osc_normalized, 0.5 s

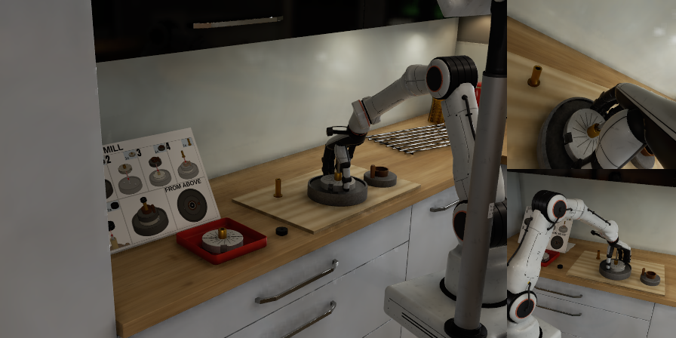R 739 -59 72, -1 0 -100, 99 -16 -1, 113, tips 21 3 177, 30 136 178, 6 137 178, -18 130 173, -39 130 154. Base. Camera -901 1116 783, 84 -44 -32, -46 -89 0

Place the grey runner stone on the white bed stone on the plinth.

[0.047, -0.247, 0.252, -0.157, -0.045, 0.252, -0.91, 0.000, -0.071, 0.000, 0.001, 0.035, 0.001, 0.000, 0.023, 0.001, 0.000, 0.073, 0.000, 0.003, 0.048, -0.027, 0.000, 0.000, 0.000]
